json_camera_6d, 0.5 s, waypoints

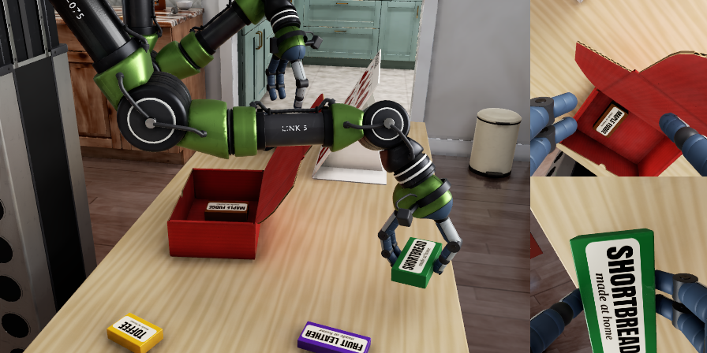R 251 138 915, 4 91 40, -87 -16 46, 51, tips 0 -34 145, 12 34 146, -12 34 146. L 49 -172 1211, 0 91 41, 46 37 -81, 70, tips 0 44 145, 12 -43 147, -12 -43 147. Base. Camera 600, 0 -91 -41
{"right": {"position": [0.251, 0.138, 0.915], "rotation": [-0.489, 0.373, -0.789, -0.871, -0.162, 0.463], "gripper": 0.051, "thumb": [0.000, -0.034, 0.145], "index": [0.012, 0.034, 0.146], "middle": [-0.012, 0.034, 0.146]}, "left": {"position": [0.049, -0.172, 1.211], "rotation": [0.887, -0.188, 0.422, 0.462, 0.368, -0.807], "gripper": 0.070, "thumb": [0.000, 0.044, 0.145], "index": [0.012, -0.043, 0.147], "middle": [-0.012, -0.043, 0.147]}, "base": [0.000, 0.000, 0.000]}

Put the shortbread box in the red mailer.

{"right": {"position": [0.249, 0.152, 0.912], "rotation": [-0.938, 0.261, -0.229, -0.307, -0.312, 0.899], "gripper": 0.036, "thumb": [0.000, -0.026, 0.144], "index": [0.012, 0.026, 0.145], "middle": [-0.012, 0.027, 0.145]}, "left": {"position": [0.049, -0.172, 1.212], "rotation": [0.887, -0.188, 0.422, 0.462, 0.368, -0.807], "gripper": 0.071, "thumb": [0.000, 0.045, 0.145], "index": [0.012, -0.044, 0.147], "middle": [-0.012, -0.044, 0.147]}, "base": [0.000, 0.000, 0.000]}
